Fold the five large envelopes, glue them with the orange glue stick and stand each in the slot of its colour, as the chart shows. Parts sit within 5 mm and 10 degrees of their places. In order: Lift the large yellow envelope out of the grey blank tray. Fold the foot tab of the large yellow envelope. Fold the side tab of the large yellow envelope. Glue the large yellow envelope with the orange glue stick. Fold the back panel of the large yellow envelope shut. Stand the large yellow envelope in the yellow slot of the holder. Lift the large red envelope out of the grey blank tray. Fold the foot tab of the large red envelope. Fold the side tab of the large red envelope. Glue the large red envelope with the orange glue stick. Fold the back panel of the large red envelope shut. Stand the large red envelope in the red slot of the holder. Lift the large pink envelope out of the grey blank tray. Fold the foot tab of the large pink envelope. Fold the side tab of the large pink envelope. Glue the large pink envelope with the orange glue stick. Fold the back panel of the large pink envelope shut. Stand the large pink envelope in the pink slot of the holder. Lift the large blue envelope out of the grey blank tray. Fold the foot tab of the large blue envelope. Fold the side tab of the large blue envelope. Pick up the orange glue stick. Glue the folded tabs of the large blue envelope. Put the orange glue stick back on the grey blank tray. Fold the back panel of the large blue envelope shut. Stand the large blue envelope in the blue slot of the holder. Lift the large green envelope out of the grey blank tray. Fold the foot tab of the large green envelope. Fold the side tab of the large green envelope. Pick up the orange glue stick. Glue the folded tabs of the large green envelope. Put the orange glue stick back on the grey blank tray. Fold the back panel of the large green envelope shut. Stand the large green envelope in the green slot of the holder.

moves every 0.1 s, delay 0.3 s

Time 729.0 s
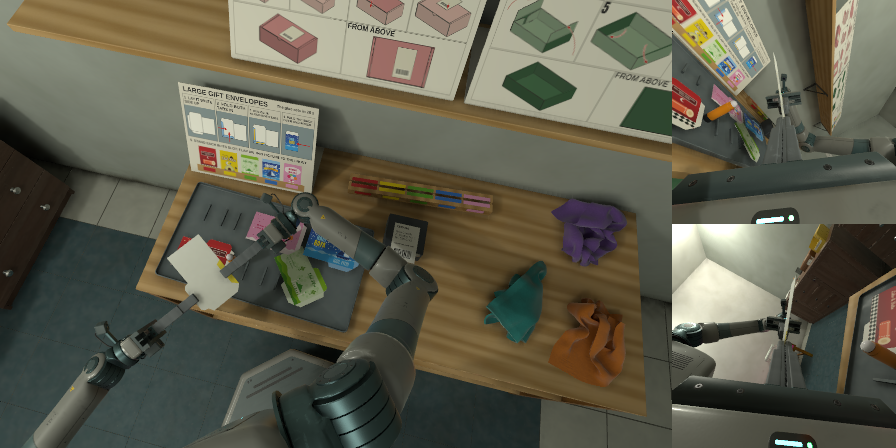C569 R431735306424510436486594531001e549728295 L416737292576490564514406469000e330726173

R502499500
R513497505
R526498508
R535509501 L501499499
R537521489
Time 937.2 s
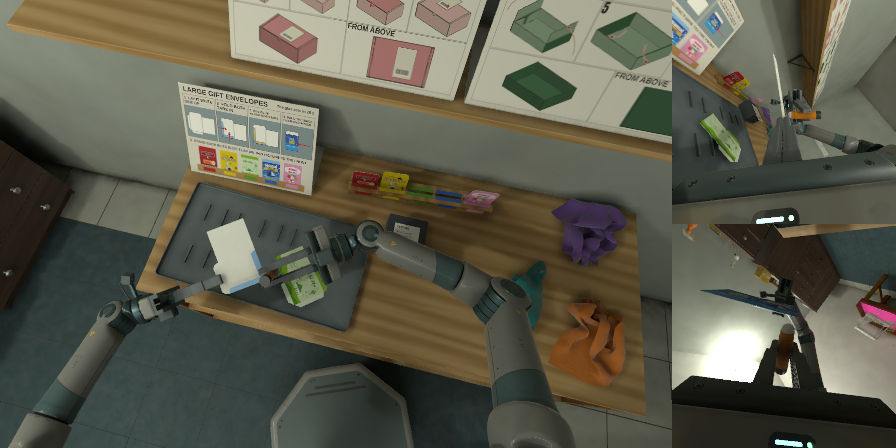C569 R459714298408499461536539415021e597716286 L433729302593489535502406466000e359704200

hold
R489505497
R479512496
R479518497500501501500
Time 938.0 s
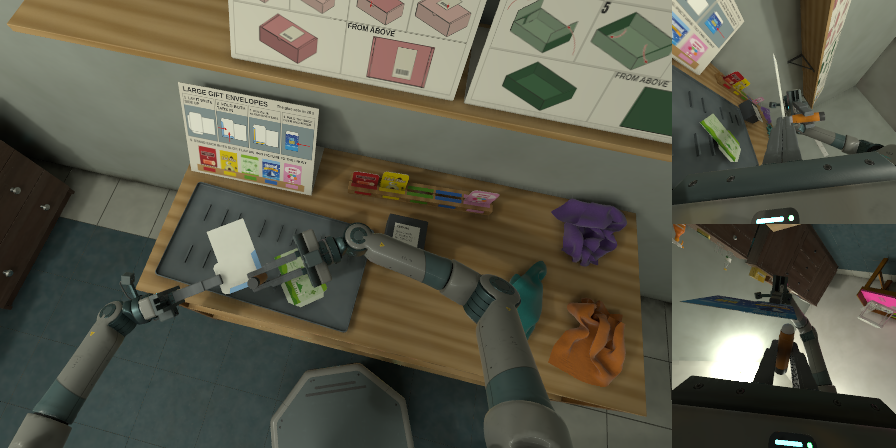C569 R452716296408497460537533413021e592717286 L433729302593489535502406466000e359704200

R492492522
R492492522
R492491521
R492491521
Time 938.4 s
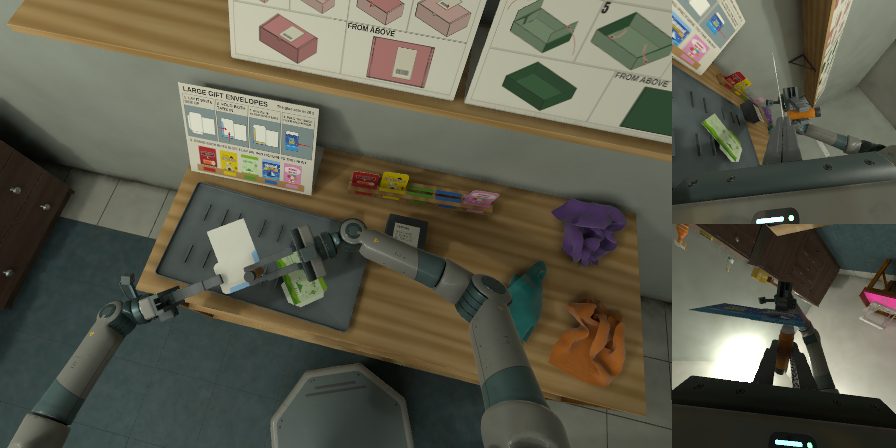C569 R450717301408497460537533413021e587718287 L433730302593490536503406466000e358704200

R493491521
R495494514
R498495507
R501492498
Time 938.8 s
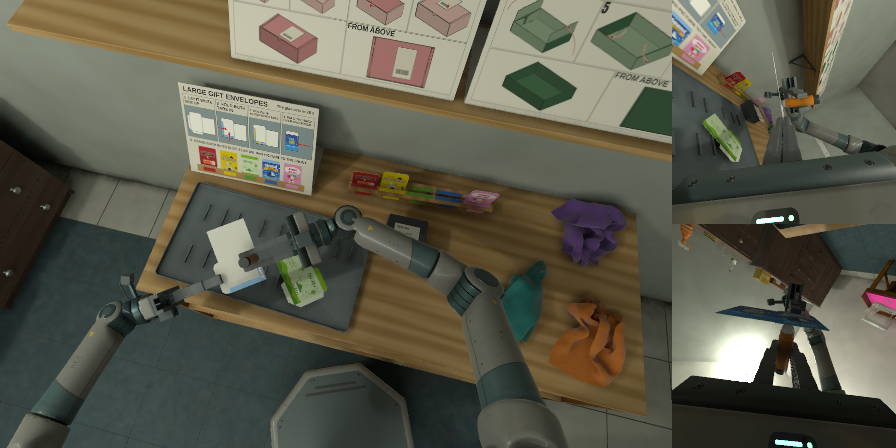C569 R447715309408497460537533413021e582715290 L433730302593490536503406466000e358704200

R503488490
R508492478
R512499467
R516508458
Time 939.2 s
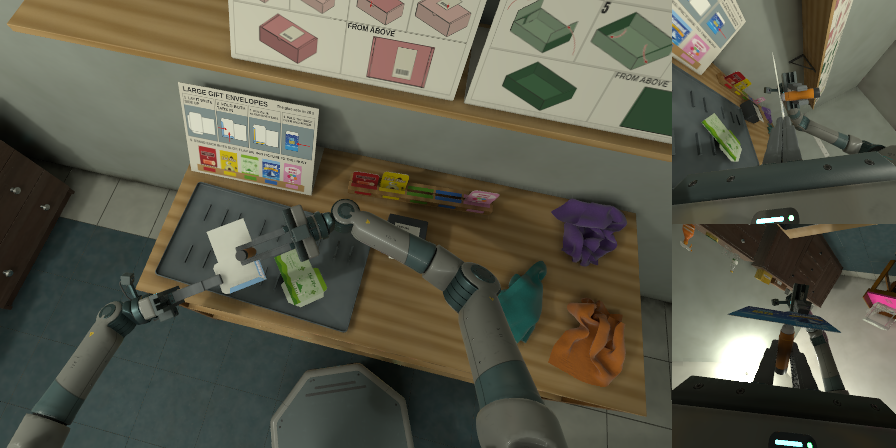C569 R446713311408497461536533413021e580714292 L433729302593490536503406466000e358704200

R517512457
R513513468
R508513484500499500500
R503513496
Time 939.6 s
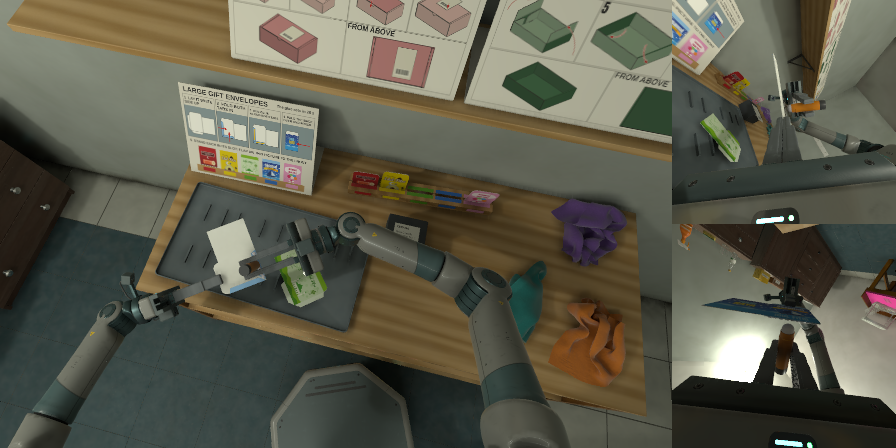C569 R449713301408497461536533413021e586715290 L433729302593489535502406466000e359704200

R500512502
R493509499
R486506495501500499500e486505499
R481503491
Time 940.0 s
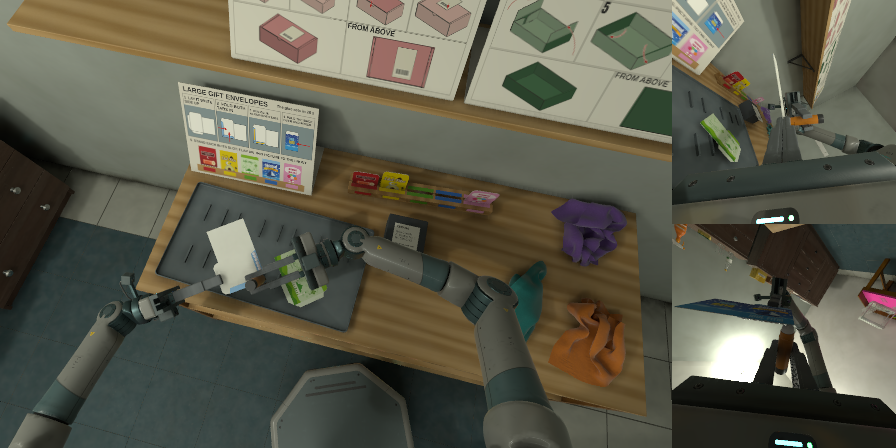C569 R451718295408497460537533413021e591718286 L433729302593489535502406466000e359704200

R478502490501501498500
R477502490
R477502490
R477502490500501499500
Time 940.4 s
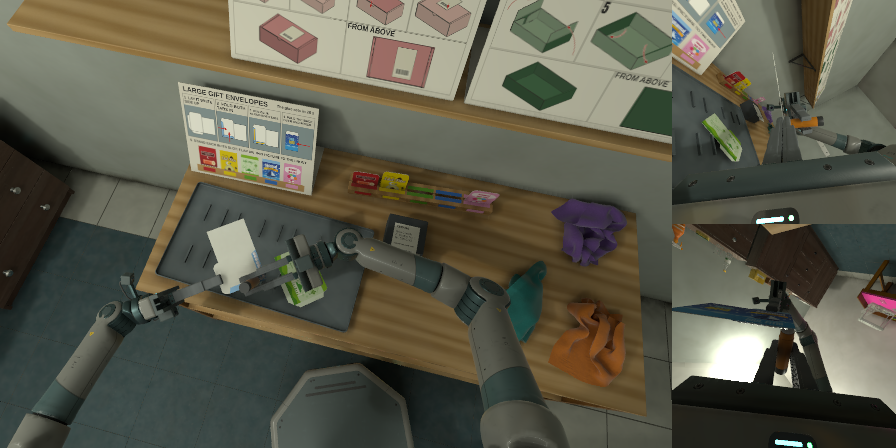C569 R447720294408498460537533413021e587720286 L433730302593490535503406466000e358704200

R477502490
R477502490501501499500
R478502491
R484502493501500499500
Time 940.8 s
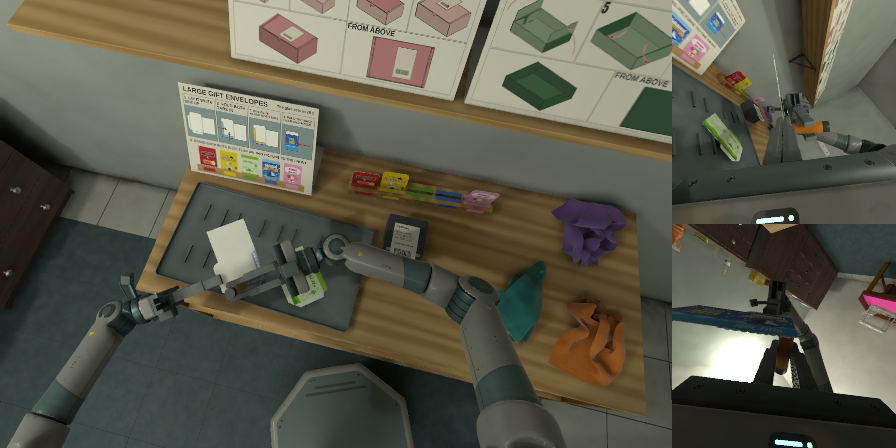C569 R439720291408500461537533413021e582720286 L432730302593490535503406466000e358704200

R492501497500500499500
hold
hold
hold
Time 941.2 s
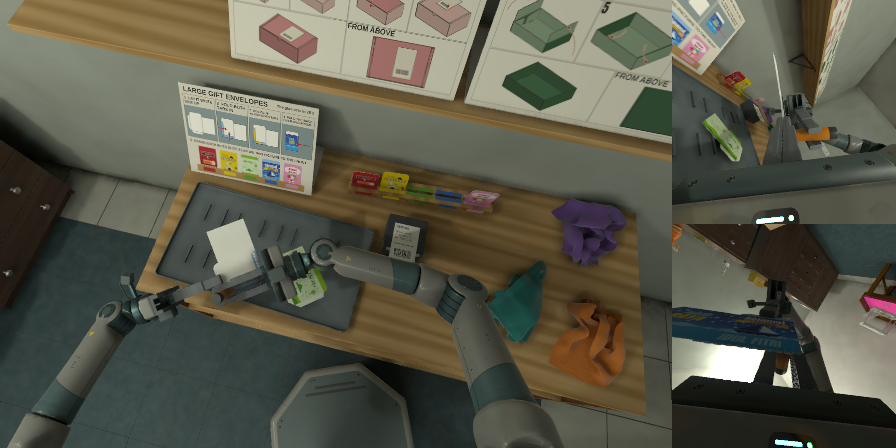C569 R432721288408501461537533413021e576720287 L432730302593490535503406465000e358704200

R506491498
R514482499
R532478508500500501500
R550480518500499502500
R561485525500499504500
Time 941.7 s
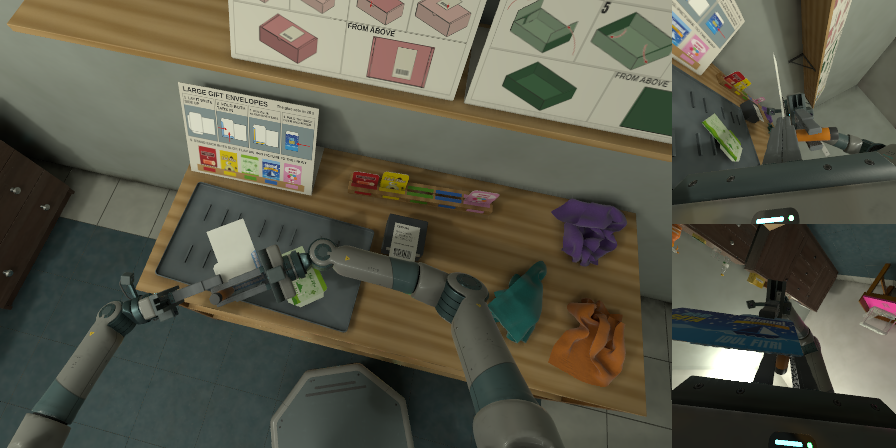C569 R432720288408501461537533413021e576719288 L433730302593490535503406465000e358704200

R563489526504499505500
R555499522515500508500
R545509516528501510500
R534520512539502512500
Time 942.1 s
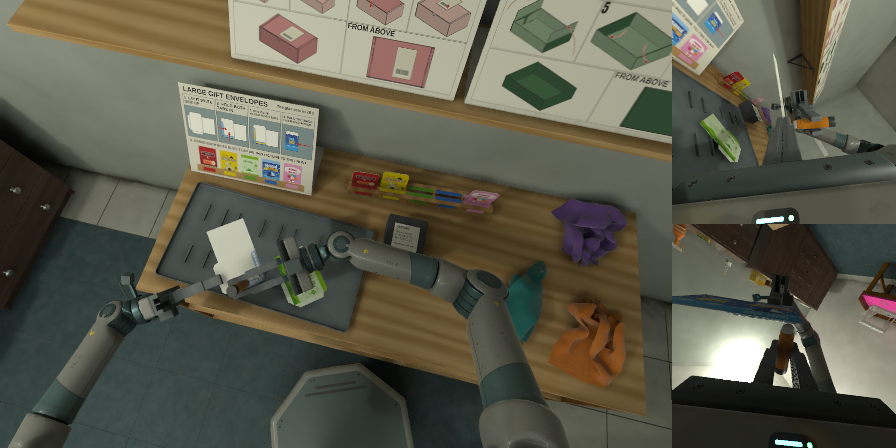C569 R445715293408500461537533413021e587716289 L433729302593489535502406465000e359704200

R526525510546503513500
R519529510549503513500
R513531510551502513500
R506532511552501513500
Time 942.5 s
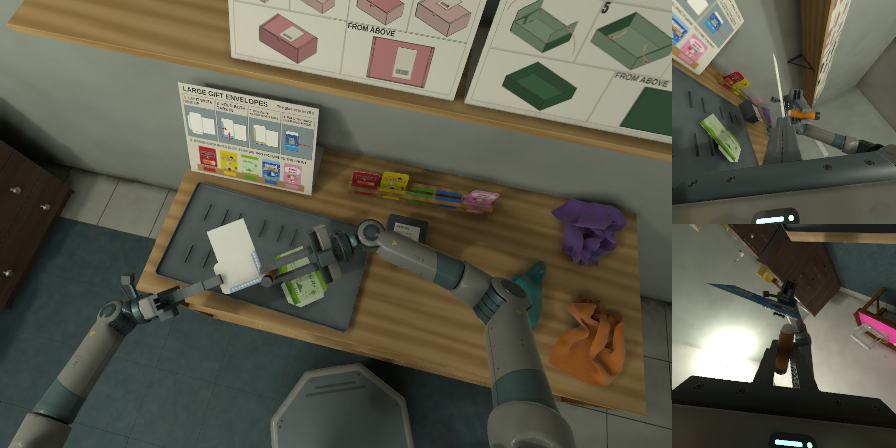C569 R461716300408501462532557424021e598718284 L433729302593489535502406466000e359704200

R501532512552501512500
R494533513552501511500
R489534514552501510500
R481535515553500509500
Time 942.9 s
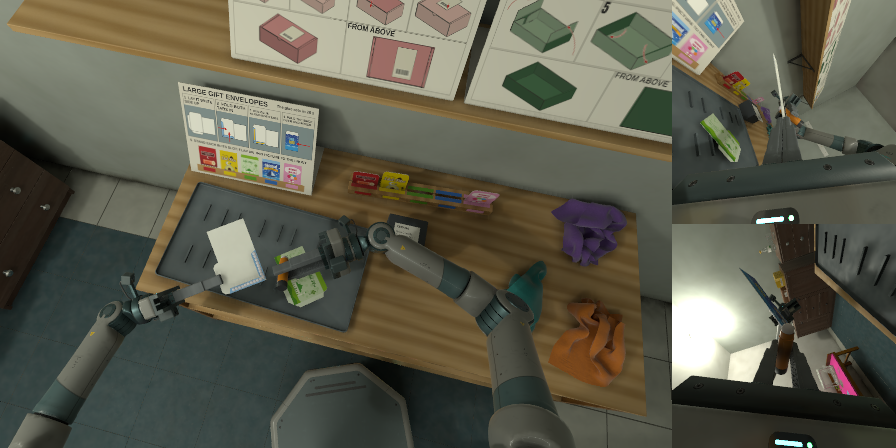C569 R466726303406507466519593467021e600723278 L433729302593489535502406466000e359704200

R475535517553500508500
R467536518553499507500
R461536520553499506500
R454536520551498505500
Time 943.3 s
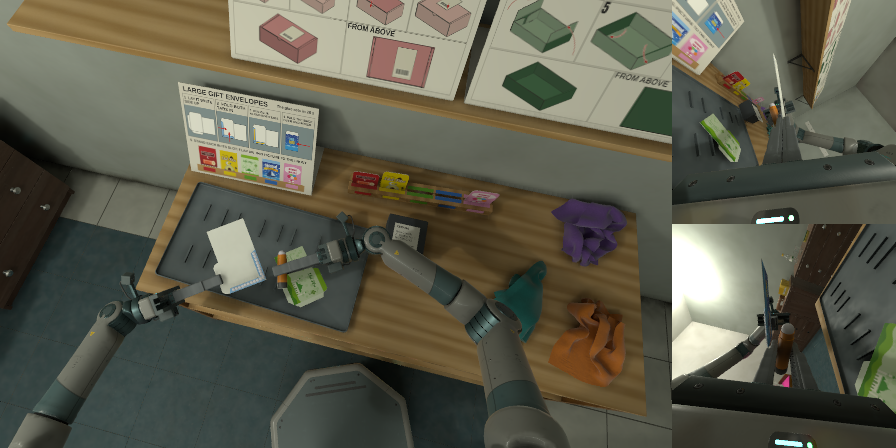C569 R463738308405513473507597525021e594729274 L433729302593489535502406466000e359704200

R449535520549498504500
R445534520546498502500
R444532520543499501500
R444531519539499500500
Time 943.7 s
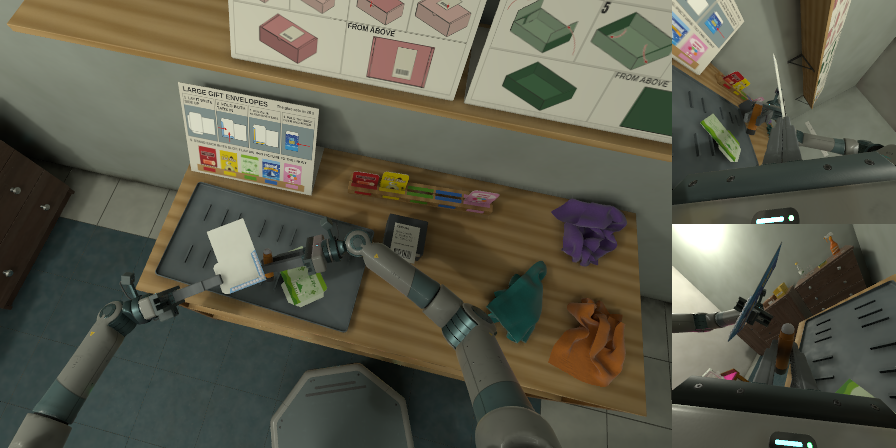C569 R450750315404519481499566575021e580733272 L433729302593489535502406466000e359704200

R448530517534499500500
R462530512525500500500
R477531508515500499500
R491527503
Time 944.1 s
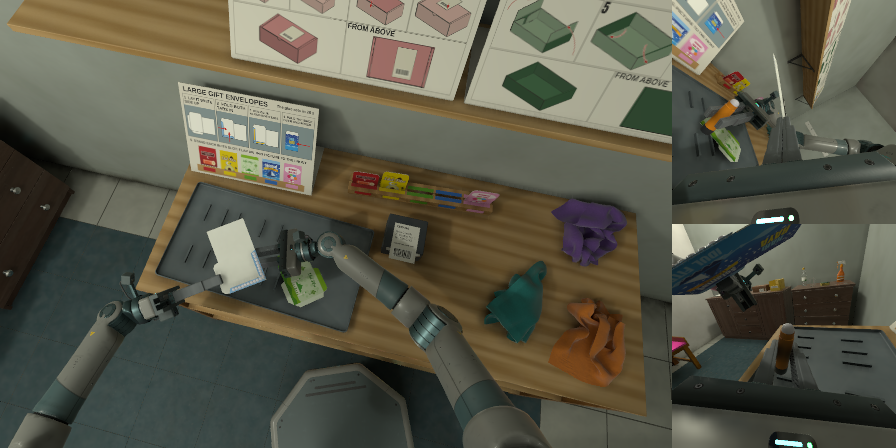C569 R432761321403524490495523597021e560734272 L433729302593489535502406466000e359704200

R497520500
R500511499
R501505499501500500533
hold
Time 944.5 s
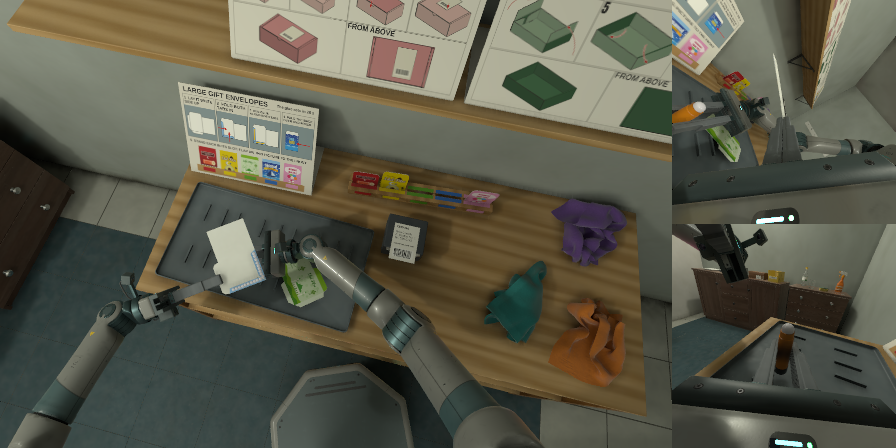C569 R421771325404526494494501600021e546732271 L433729302593489535502406466000e359704200

hold
hold
hold
hold
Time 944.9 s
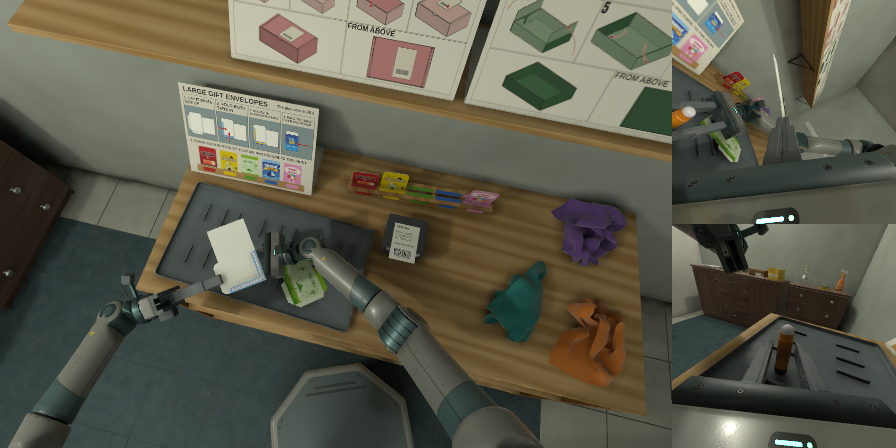C569 R421775325404526495494500600053e544732270 L433729302593489535502406466000e359704200

R518489500
R534478501499500500500
R546470503496500501500
R547464503490500502500e547503505
R541460506477500502500e534495511
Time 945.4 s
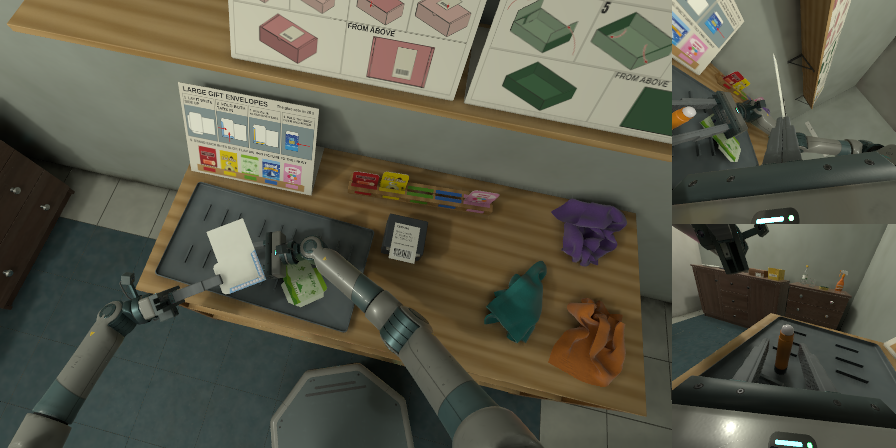C569 R423773325404526495495500600054e545732270 L432729302593489535502406466000e359704200

R534457508465500502500
R529454511456499501500
R528453511453498500500
R528452511451497498500
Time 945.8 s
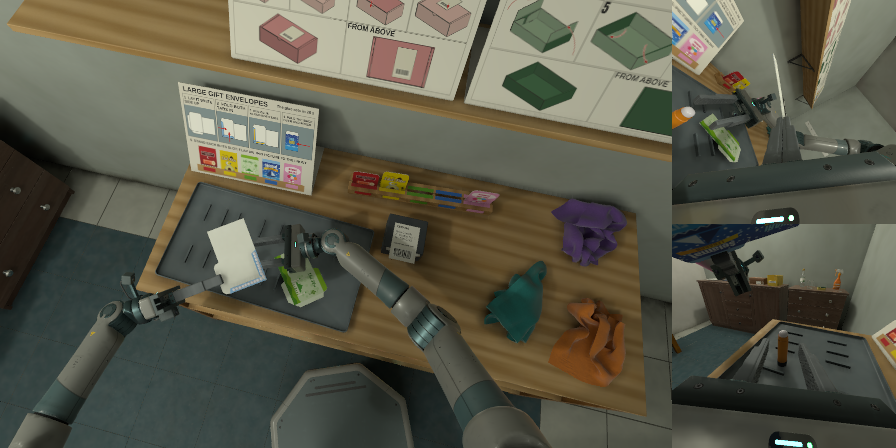C569 R438762327403524492495515599054e562734272 L433729302593489535502406465000e359704200

R528452510452496496500
R528451510452495493500
R524454508455494492500
R502466500466495493500
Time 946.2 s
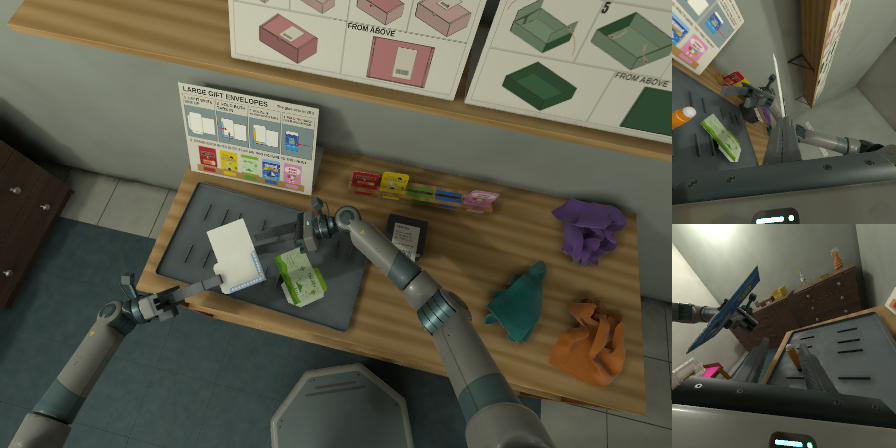C569 R447747331404517479494563577054e567728280 L433729302593489535502406466000e359704200

R476481490478496495500
R453493480
R444496475
R457482474
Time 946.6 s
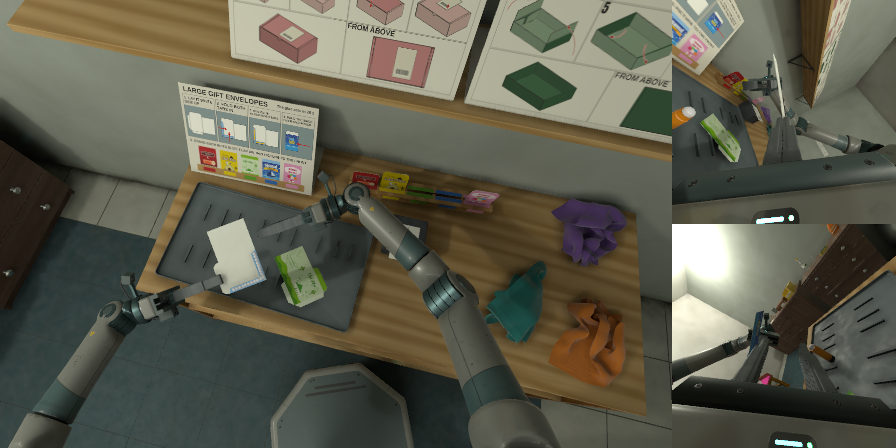C569 R452734333407512467498592540054e569719289 L433729302593489535502406466000e359704200

R478465475
R498461471
R510468465
R518487457
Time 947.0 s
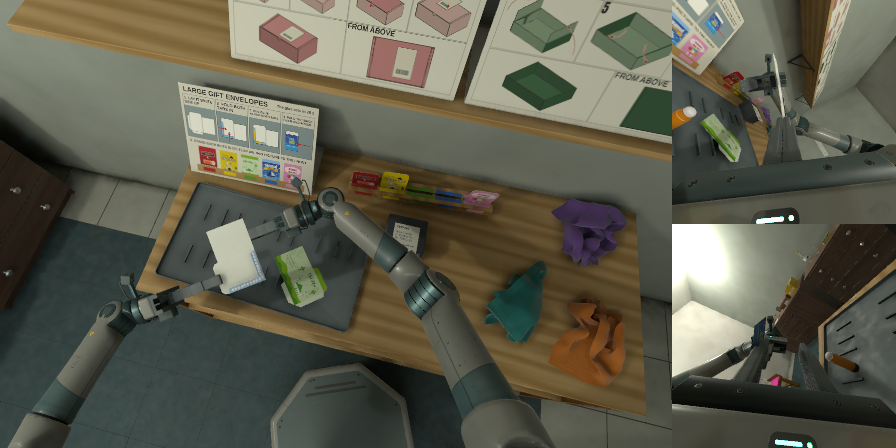C569 R435731325407512464498594534054e558718289 L432729302593489535502406466000e359704200

R525502455
R535512468
R541513484
R533509497
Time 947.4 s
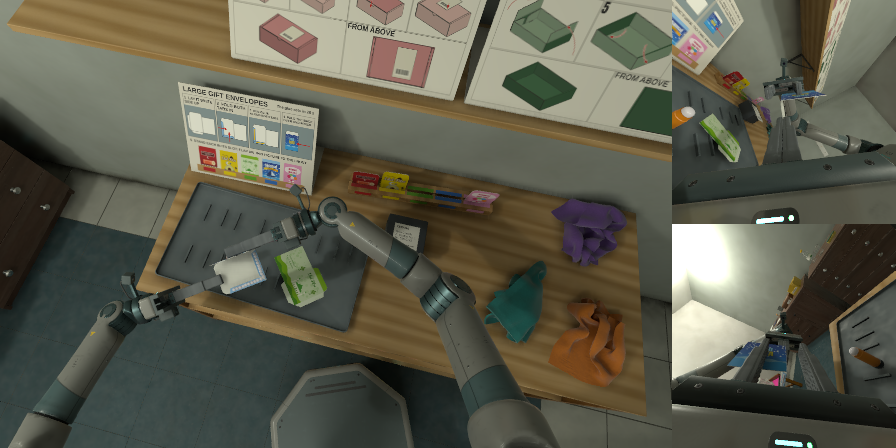C569 R438723314407512465499594535054e567720288 L433729302593489535502406465000e359704200

R520505500500500501460
R508501500500500500460
R502500499500500500460
R501499499500500500485
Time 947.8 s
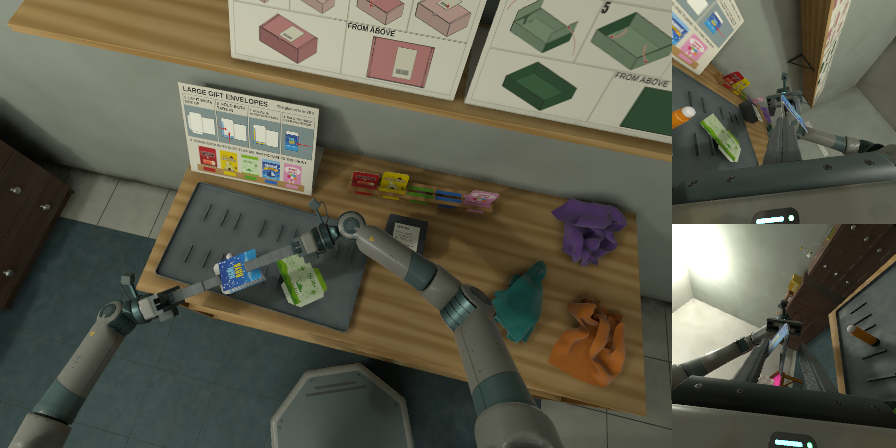C569 R449726309407511465499594535054e580725282 L433729302593489535502406466000e359704200

hold
hold
hold
hold
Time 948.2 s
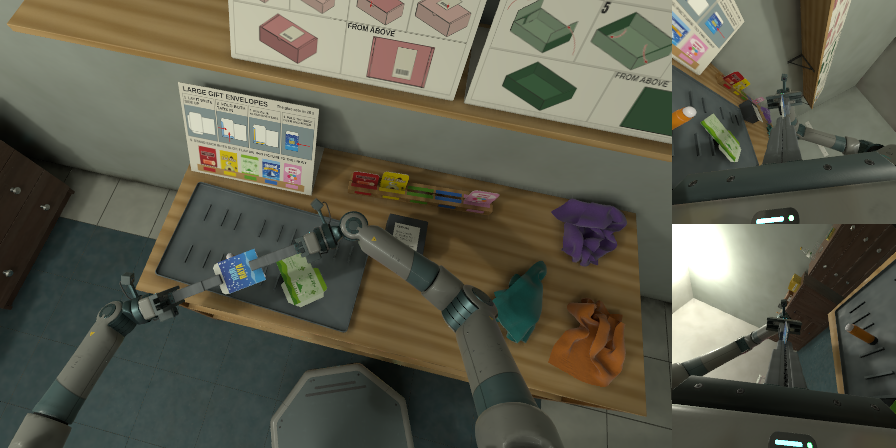C569 R450727309407511465499594535002e581725282 L433729302593489535502406466000e359704200

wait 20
R501499499500500500528
hold
hold
hold
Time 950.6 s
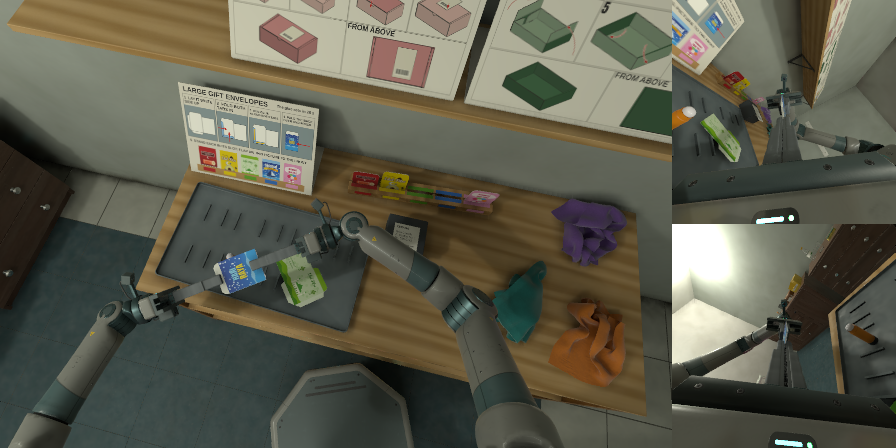C569 R450727309407511465498594534004e581725281 L433729302593489535502406466000e359704200

R495501492500500500506
R484506480
R474510468500500500506
R468512462
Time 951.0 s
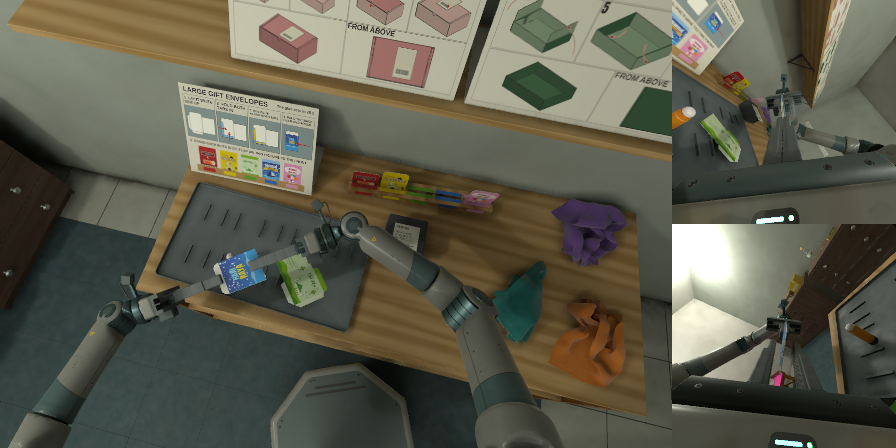C569 R450727309407511465498594534036e581725281 L433729302593489535502406466000e359704200

R472510466e482513488
R483506478e487509491
hold
hold
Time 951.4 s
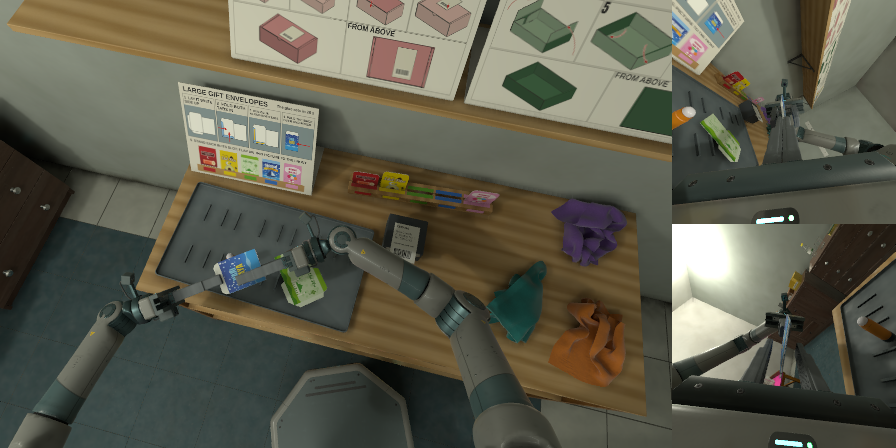C569 R442730300407511465498594534042e578728279 L433729302593489535502406465000e359704200

R501499498
hold
R500499498501500500460
R501499499501500500460
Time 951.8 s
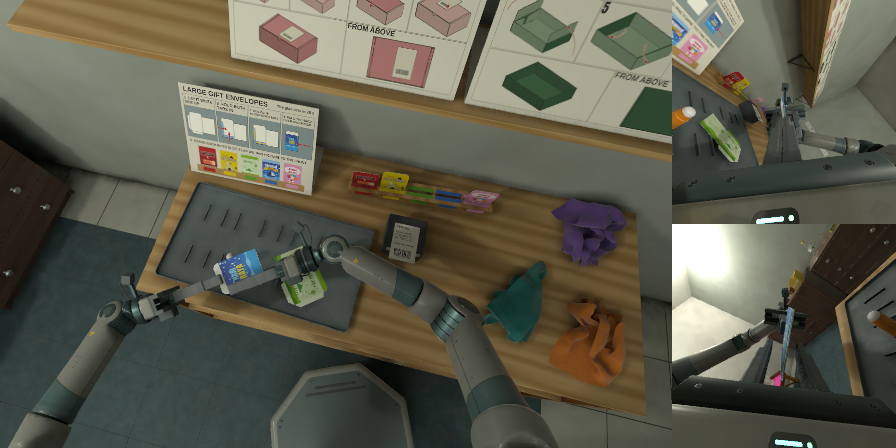C569 R438732296407511465498594534042e575730277 L433729302593489535502406466000e359704200

R501498499500500500469
hold
hold
hold
